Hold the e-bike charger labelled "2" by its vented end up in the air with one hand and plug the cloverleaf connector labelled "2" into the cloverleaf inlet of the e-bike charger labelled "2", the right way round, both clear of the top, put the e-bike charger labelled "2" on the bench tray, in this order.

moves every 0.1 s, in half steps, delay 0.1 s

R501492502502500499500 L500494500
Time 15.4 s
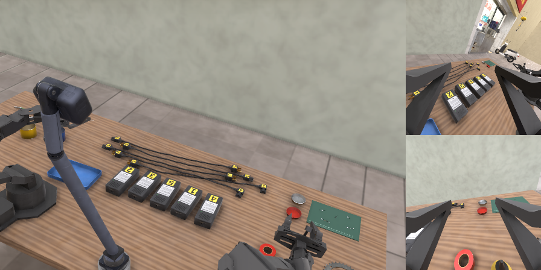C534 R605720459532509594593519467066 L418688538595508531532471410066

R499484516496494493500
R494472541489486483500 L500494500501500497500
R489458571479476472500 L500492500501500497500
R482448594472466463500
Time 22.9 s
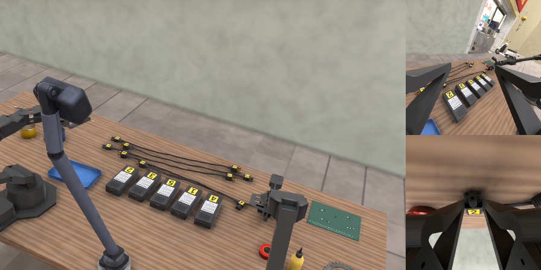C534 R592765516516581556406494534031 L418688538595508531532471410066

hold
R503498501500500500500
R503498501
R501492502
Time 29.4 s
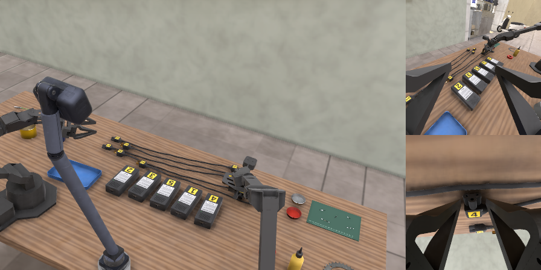C534 R566766538511588546410489543038 L425701536593532519520503402066

R504378496495474482500 L549582486560562566500
R517382494487460475500 L549582486565568566500
R534414487473444469500 L550580488569576566500
R550446484461434466488 L549580491573584564500
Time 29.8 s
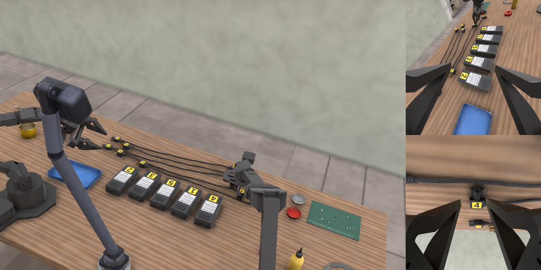C534 R566758535513591538404502528038 L432715535580560506481534408066

R560464481451424469500 L546580493572588562500
R561482478444418472500 L541578493572592558500
R558492477438412480500 L536572495570594554500
R554488479439408486500 L532568497565596550500
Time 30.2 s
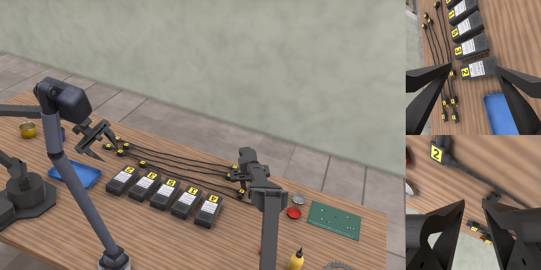C534 R575755531517597519404521482026 L438728533557582501431548446066

R548490480439408495500 L529560499561592545500
R541494484443410502500 L524554499556588541500
R533500486447418511500 L522546500552582536500
R526506489454426514500 L521538501547576530500
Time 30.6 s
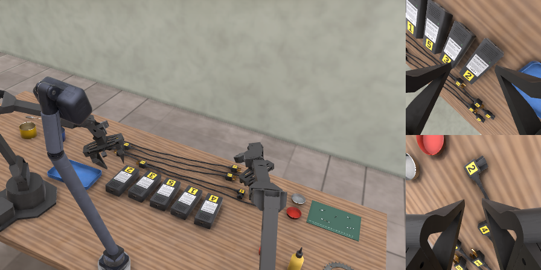C534 R582755528517598494428509431026 L441739533536593507407536502066

R518508491462438517500 L519530502539564525500
R514508493470450515500 L516522501532552520500
R510502497480468510500 L513512500522534512500
L512502501512520505500
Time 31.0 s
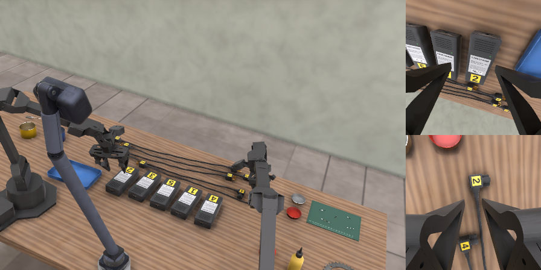C534 R584758526514597478456486411026 L443745533526595516410518539066

hold
hold
R497474508511500499497 L500508504498502501500
R493472508517500498500 L493524508495500503500
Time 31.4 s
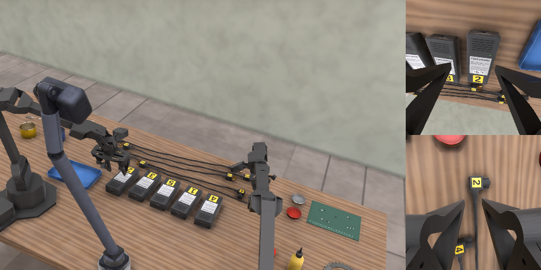C534 R584759525513596475460482410026 L443746533525595517412515545066

R494472505519502497500 L489538510490500503500
R496454506521502498500 L486546512490500503500
R501450506 L489542510492500502500
R502458504 L492538506
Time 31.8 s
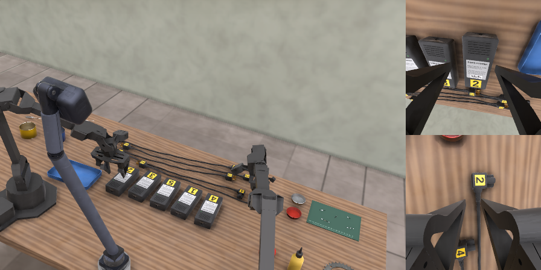C534 R584763525514596477459484410023 L441751534523596513412515545066

R502462504 L496530504498498501500
R503460505 L500522504
R504452507 L500514504
hold
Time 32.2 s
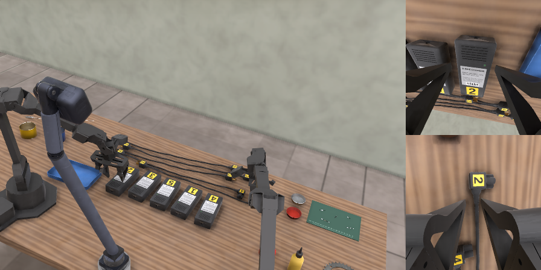C534 R584765524514596477460484410023 L441755535522597512412515544066

hold
hold
R504446507 L501510502
R503450505 L502516499
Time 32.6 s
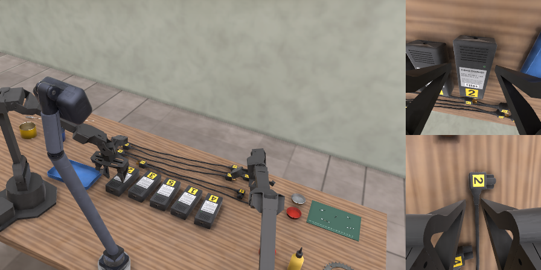C534 R584765524514596477460484410023 L441756535522597512412515544066

R504452504513504498500 L511514499501500497500
R504452503 L517508498
R504454503 L514506497502500499500
R504454504511502499500 L513504498503500501500
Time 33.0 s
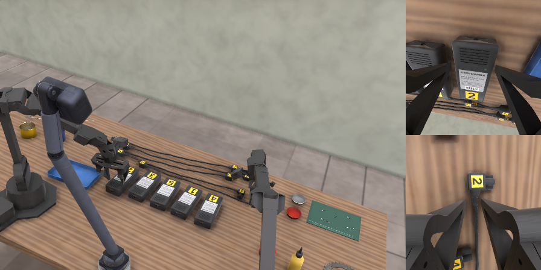C534 R584766523514596477458484410023 L441759534522597512411515544066

R504454507 L511504499504500503500
R504454507 L512506501504500504500
R504456507 L510516502507500510500
R504458507 L509526500508500516500
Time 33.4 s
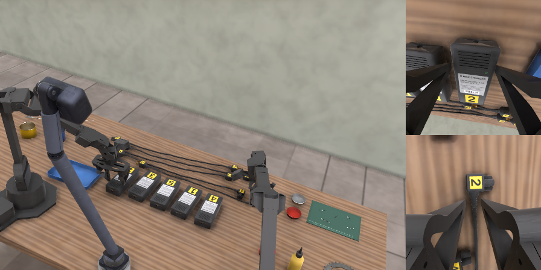C534 R584767522514596476458484411023 L442761534519597513411511544066

R505456509 L506534499507502514500
L502538499505502511500
R504450512 L502528499
R504448512
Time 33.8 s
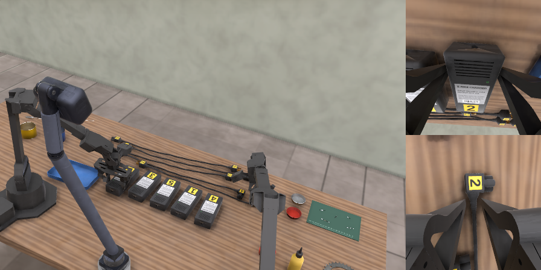C534 R584769521514596476458484411023 L441766534511598517410503544066

hold
hold
R504446512513502500477 L502500499499502498460
L502500499499502498460
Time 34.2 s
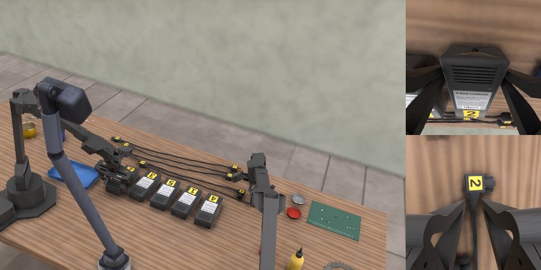C534 R584769521514596476458484411022 L442767534511598517410502544066

L502500499499502498460
L502500499499502498490
L502500499501502497490
L502500499501502497490
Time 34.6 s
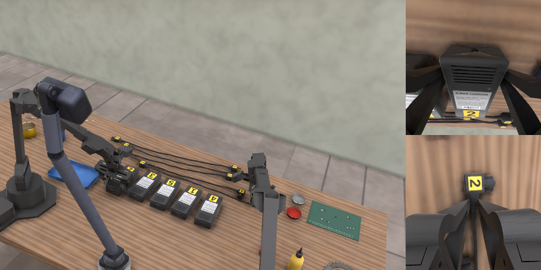C534 R584769521513596476458484411010 L442767534511598517410503544065

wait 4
R504442512 L504494498
R503418510513500498500 L509464500502500495500
R502390508 L513432503502500490500
R495358503513498498500 L515402504
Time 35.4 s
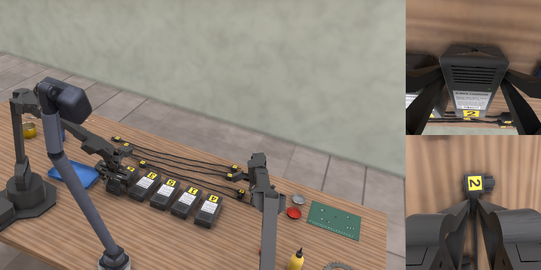C534 R584768521513596476458483411010 L441767534510598517410502544065

R487338497 L521380507
R476338488 L522378512
R468348476513500498500 L519384515
R462362470511500499500 L517392516
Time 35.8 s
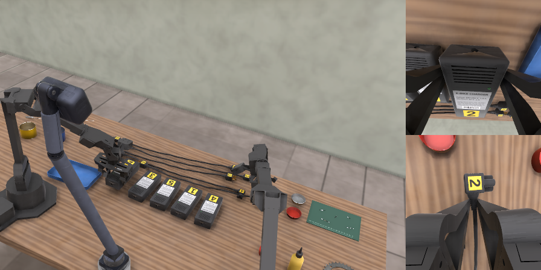C534 R582753519513596476458484411010 L442755535511598517410502544065

R462378465 L517400516
R467392470 L517410516
R472402476 L516420514
R480418483 L513434512
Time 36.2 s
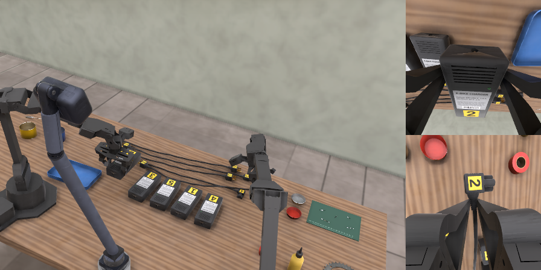C534 R577742515514596476458484411010 L443745536511598517410502544065

hold
L510458506
hold
E500498
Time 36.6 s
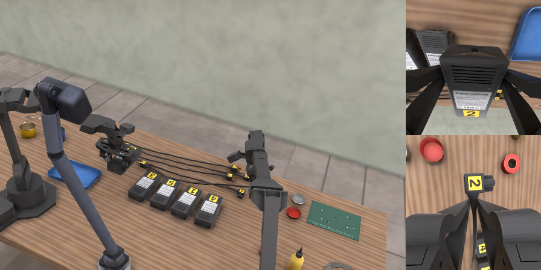C534 R576738513514596476458484411010 L443742537511598517410502544065

E500481
E500454
E500428
E500420
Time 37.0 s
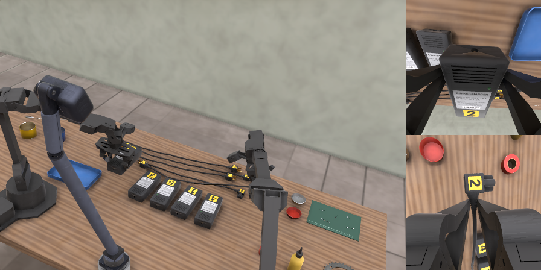C534 R576738513514596476458484411010 L443742537511598517410502544065

E500435
hold
hold
hold
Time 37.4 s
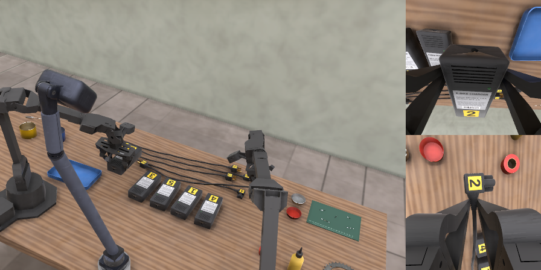C534 R576738513514596476458484411010 L443742537511598517410502544065

hold
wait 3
R492438502508500498500 L520438490498500483500
R486420507506498499500 L530410476493500477500
R477388512508500503500 L545374460487498466500
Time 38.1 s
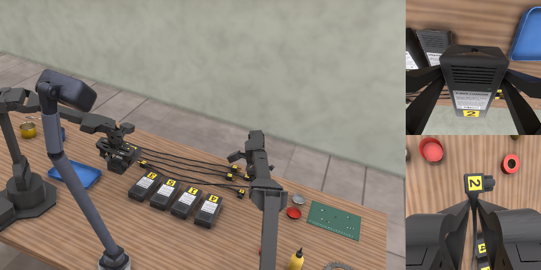C534 R575737513514596476458484411010 L444741537512598516410504543065

R470374515511500508500 L552350447482496460500
R467366514519504515500 L556336443476494452500
R465358511530508520500 L555328441471494447500
R465338506548512528500 L555324441466498441500
